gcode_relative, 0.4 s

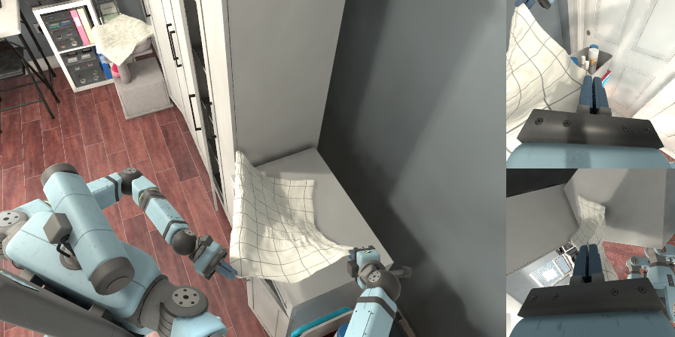R 393 -643 1176, 66 40 -64, -55 -33 -77, 2. L 221 -335 1123, -17 -98 -8, -98 18 -8, 2. Camera -128 -565 2162, 55 25 -79, 40 -92 -1

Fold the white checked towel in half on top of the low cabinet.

T1 G91 G1 X0.0 Y0.0 Z0.0 A0.0 B0.0 C0.0 S0.0
T2 G91 G1 X-8.0 Y-3.5 Z2.4 A0.0 B0.0 C0.0 S0.1
